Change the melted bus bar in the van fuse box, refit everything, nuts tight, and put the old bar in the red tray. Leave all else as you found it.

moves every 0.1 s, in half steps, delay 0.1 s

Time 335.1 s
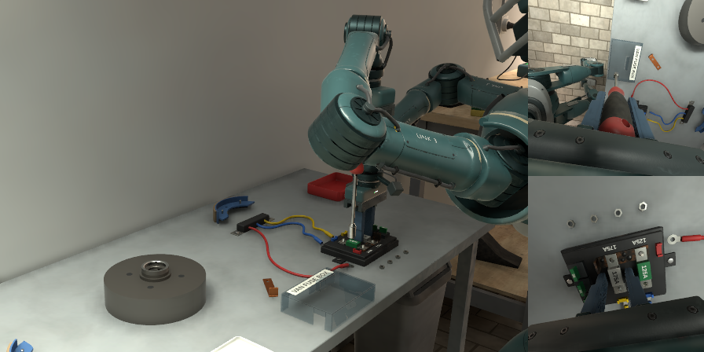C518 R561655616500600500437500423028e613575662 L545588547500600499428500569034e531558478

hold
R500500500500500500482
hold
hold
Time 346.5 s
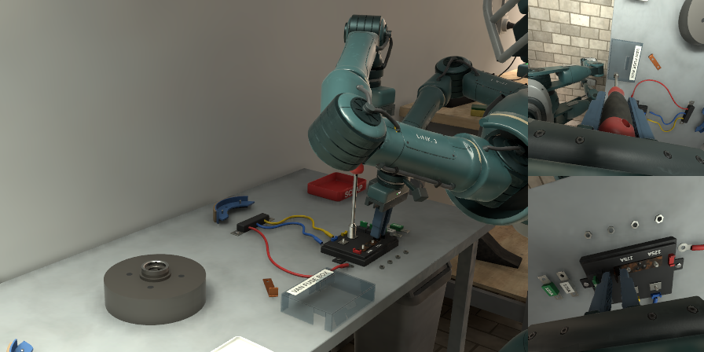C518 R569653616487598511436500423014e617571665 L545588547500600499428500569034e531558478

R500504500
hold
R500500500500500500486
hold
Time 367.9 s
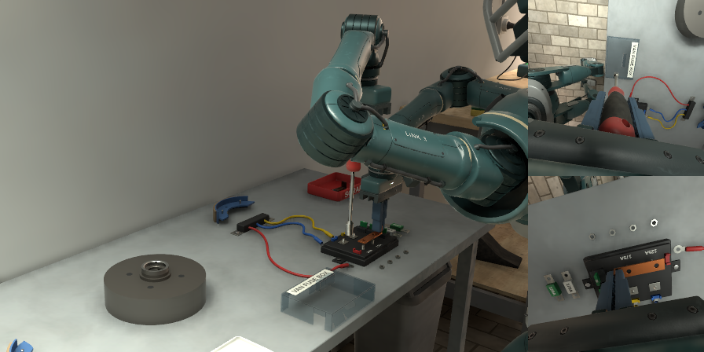C518 R569650615499600500437500423002e621577666 L544588550500600499431500572034e527558482

hold
R500502500
R500504500
R498506499
R498508499
R499512502
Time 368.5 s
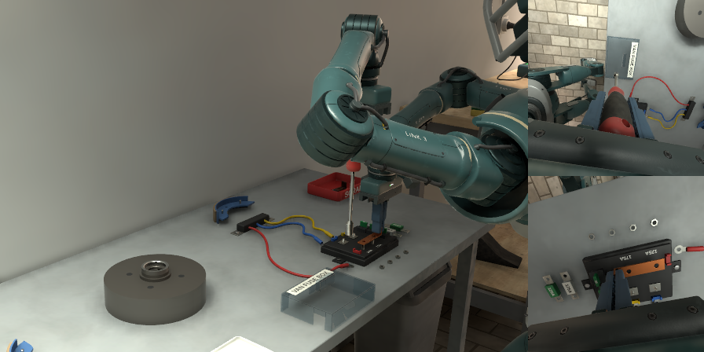C518 R569651615499600500437500423002e621578666 L544588550500600499431500572034e527558482

R499514502
R500514500
R501510498
R500506500500500500512
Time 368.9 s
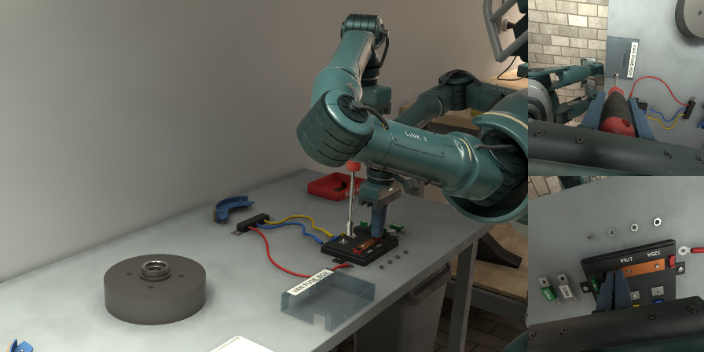C518 R569654616500600500437500423002e621579666 L544588550500600499431500572034e527558482

R500504500
hold
hold
hold
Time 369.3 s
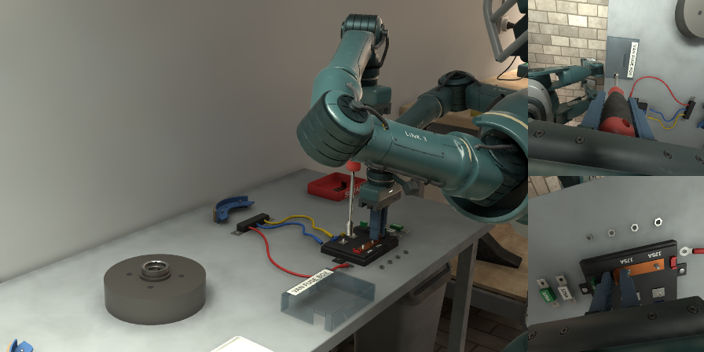C518 R569655616500600500437500423014e621580666 L544588550500600499431500572034e527558482

hold
R500490500
R501480503500500500514
R507472514
R517468531
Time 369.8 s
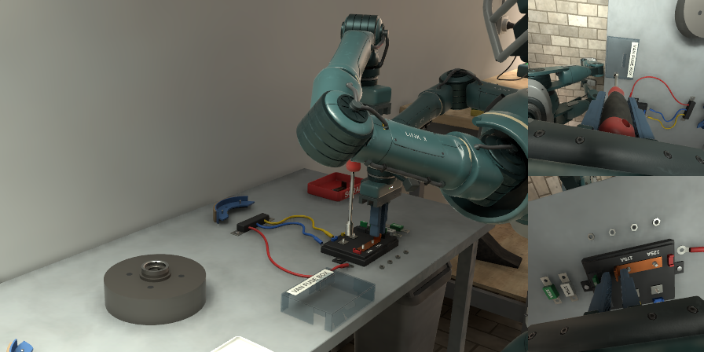C518 R569652616500600500437500423020e621579666 L544588550500600499431500572034e527558482

R533476558e554478530
R545490581
R552498595
R554502596
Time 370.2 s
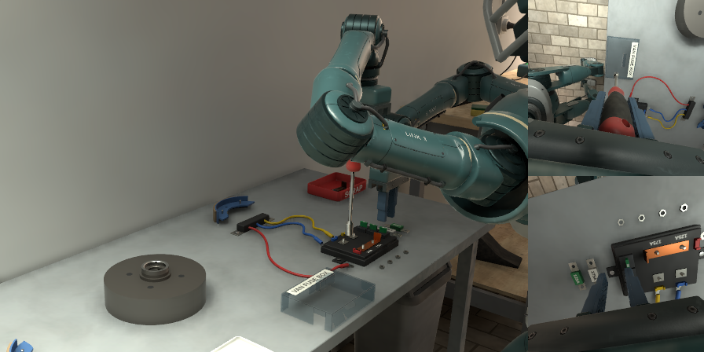C518 R577647630499600500437500423028e633575673 L544588550500600500431500572034e527558481

R546510579501500498500
R535520559
R518524530
R506522511
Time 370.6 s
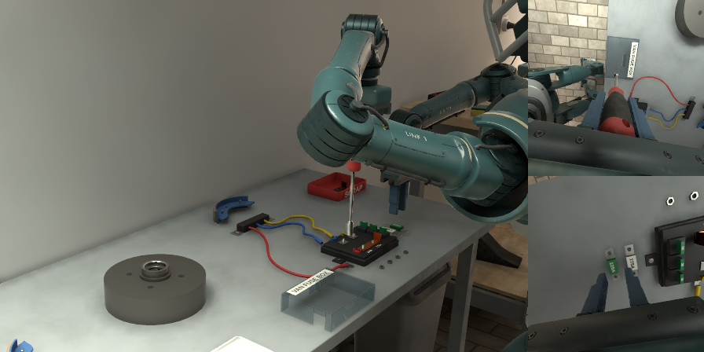C518 R586650646500600500437500423028e650576679 L544588550500600499431500572034e527558481

R501512503
hold
hold
R498506499
R500514500
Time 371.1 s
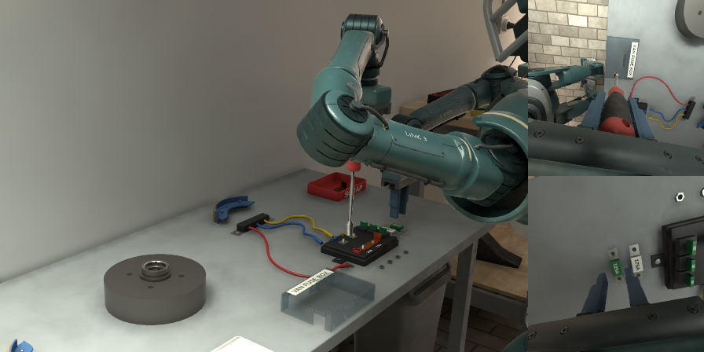C518 R587653647500600500437500423028e651578679 L544588550500600499431500572034e527558482

R500524500
R500530500
R500530500
R500526500
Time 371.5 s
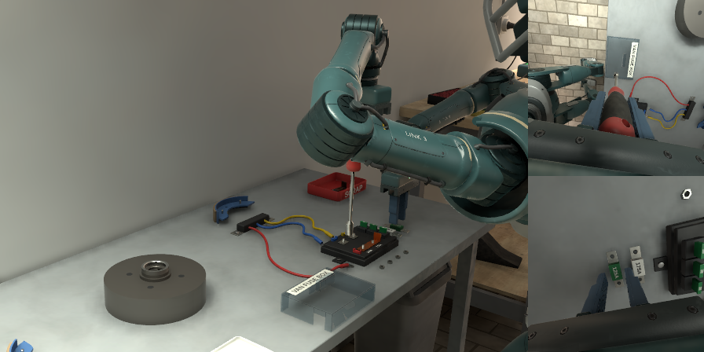C518 R587657646500600500437500423028e650580679 L544588550500600499431500572034e527558482

R500516500
R500508500
hold
hold
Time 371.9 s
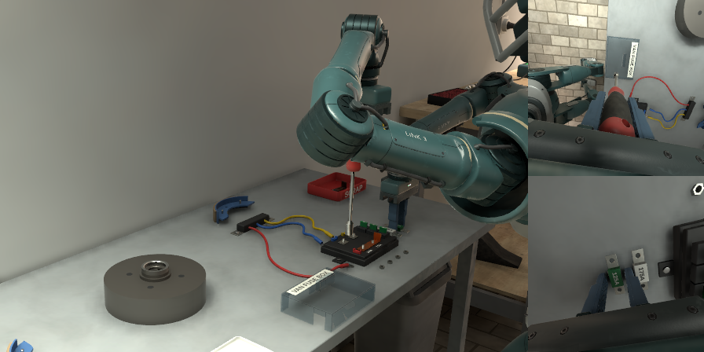C518 R587661647500600500437500423028e649582679 L544588550500600499431500572034e527558482

R500500500500500500482
hold
hold
hold
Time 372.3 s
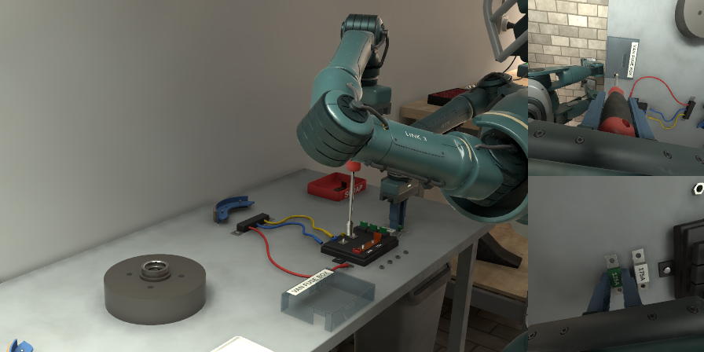C518 R587662647500600500437500423017e649582679 L544588550500600499431500572034e527558482

hold
hold
R500490500500500500504e500486500
R500478500
R500462500
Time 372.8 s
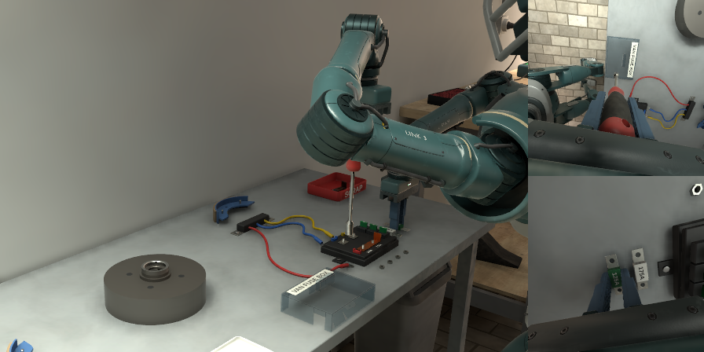C518 R587660647500600500437500423017e649581679 L544588550500600499431500572034e527558481

R499452497
R489450486
R475458472
R456474446
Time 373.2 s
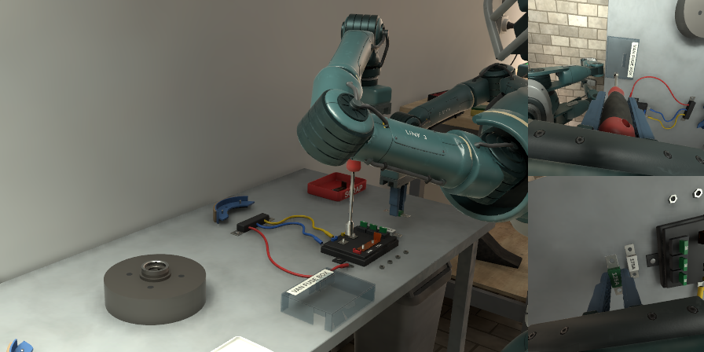C518 R585650644500600500437500423017e649577678 L544588550500600499431500572034e527558481

R439488425
R429498414e399496457
R426500410
R425500408
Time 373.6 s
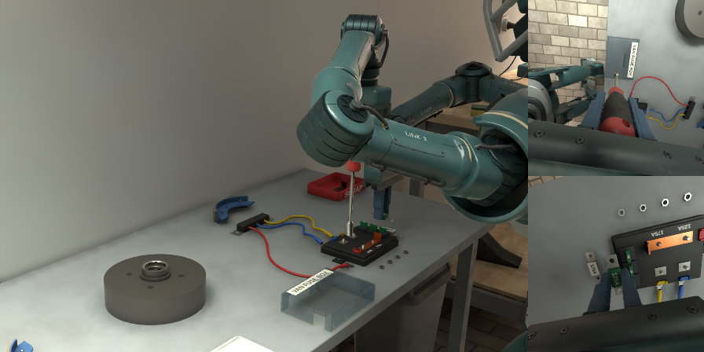C518 R571648628501600501437501423017e632575672 L544588550500600499431501572034e527558482

R428502411
R440508428
R453514442
R473518466
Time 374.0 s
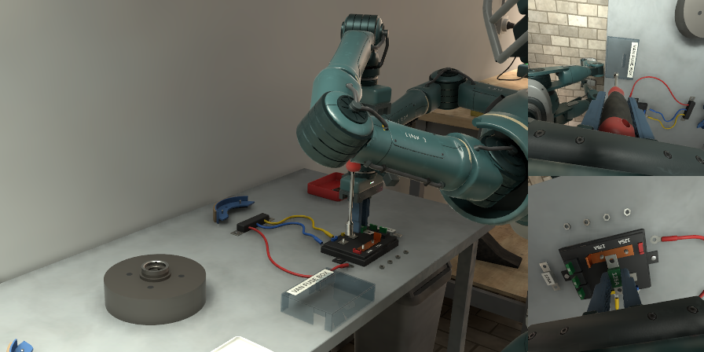C518 R557649610501600501437501423017e613577659 L544588550500600499431500572034e527558482

R489516486501500503500
hold
hold
R499502502
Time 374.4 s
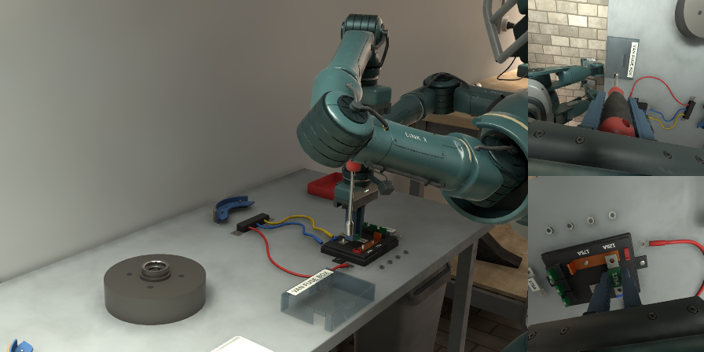C518 R554651607500600501437501423017e609579655 L544588550500600499431500572034e527559482

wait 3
R502500501
R502502501
R500504500
R500508500
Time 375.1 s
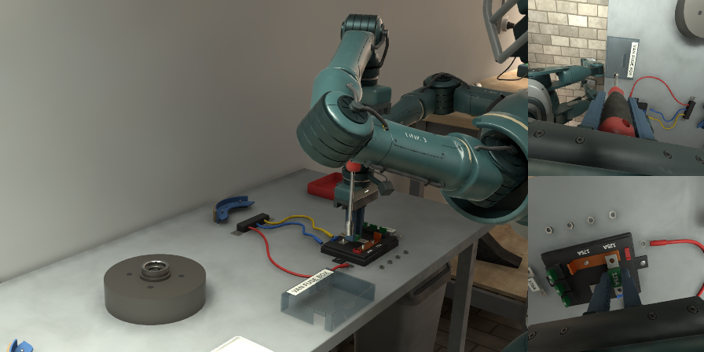C518 R554652607500600501437501423017e609580655 L544588550500600499431500572034e527559482

R500510500
R500512500
R500514500
R502512501
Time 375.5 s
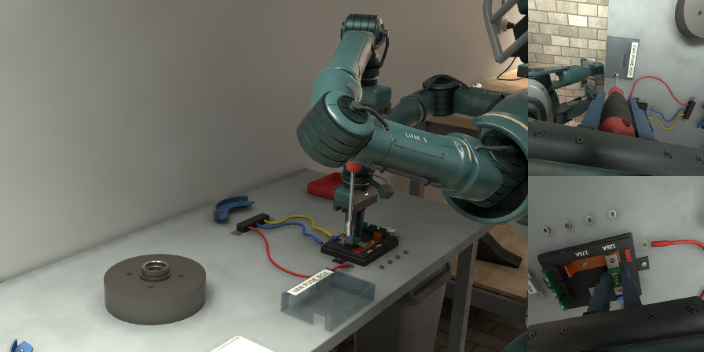C518 R554654607500600501437501423017e608581655 L544588550500600499431500572034e527559482

R500508500500500500511
R500502500
hold
hold
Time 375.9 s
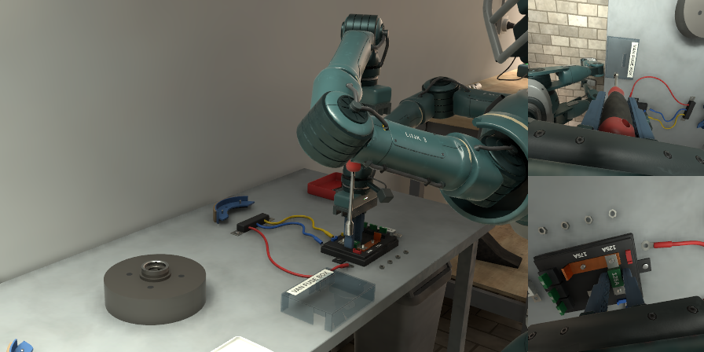C518 R554656607500600501437501423026e608582655 L544588550500600499431500572034e527559482

R500500500
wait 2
R500492500
R500482500
R504470506
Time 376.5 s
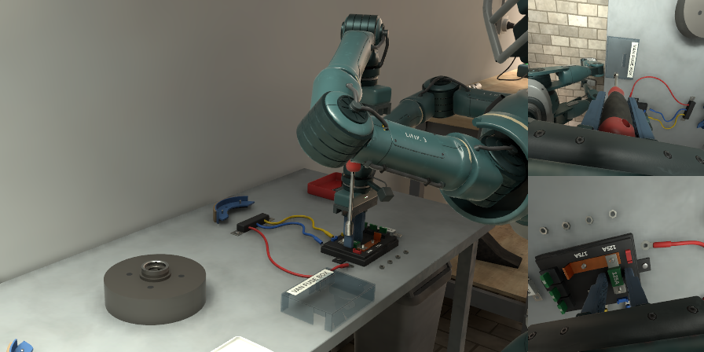C518 R554655607500600501437501423028e608581655 L544588550500600499431500572034e527559482

R512464516
R530470535
R546482555498500499500
R559490574
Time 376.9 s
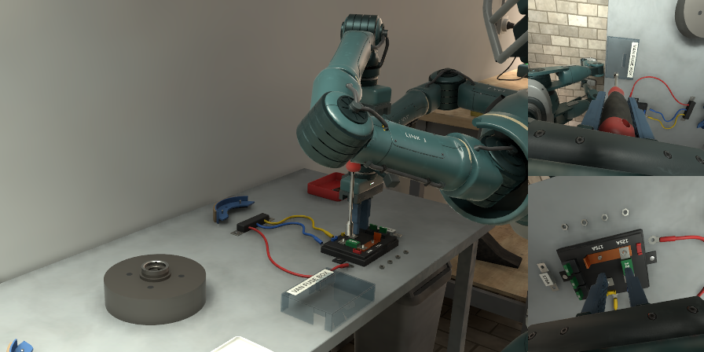C518 R559648613500600501437500423028e613577659 L544588550500600500431500572034e527559482

R567498582e583488559
R570502585e587490551
R566504579e586494542
R553512563
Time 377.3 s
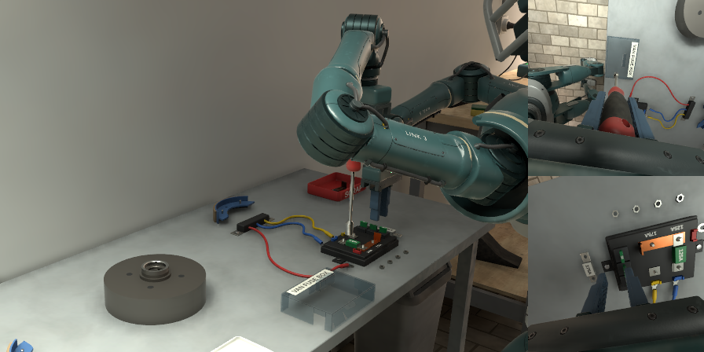C518 R574648631499600500437500423028e631575672 L544588550500600499431500572034e527558481

R538520547
R520522524
R508520508
R502512501
